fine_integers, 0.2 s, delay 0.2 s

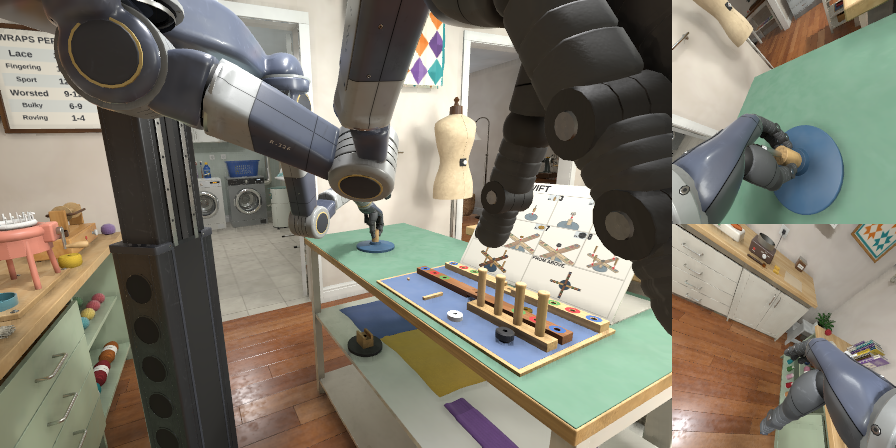R 468 -394 333, 2 1 -100, 41 -91 0, 96, tips 15 -12 123, 21 106 124, 4 106 125, -13 107 122, -28 104 102. L 217 681 57, 0 0 -100, -28 -96 0, 20, tips 17 -29 124, 24 -64 125, 5 -64 125, -9 -40 59, -21 -40 54. Base. Camera 409 -523 375, -27 94 -22, 96 27 -4
46764,-39420,33277,-30651,-6546,-285,9600,1494,-1202,12307,2112,10563,12424,394,10632,12533,-1255,10667,12163,-2814,10435,10223,21718,68089,5735,31078,-4402,-52,1993,1674,-2925,12403,2412,-6423,12474,534,-6413,12487,-947,-4026,5947,-2108,-3970,5427,0,0,0

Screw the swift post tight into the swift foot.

46758,-39399,33262,-30654,-6546,-279,9600,1492,-1201,12307,2112,10562,12425,393,10631,12533,-1256,10666,12164,-2815,10434,10224,21761,68250,5769,26839,-16297,2,543,1445,-4445,11975,2253,-5837,12289,626,-5572,12204,-996,-4160,5675,-2121,-4108,5174,-3,-9,3
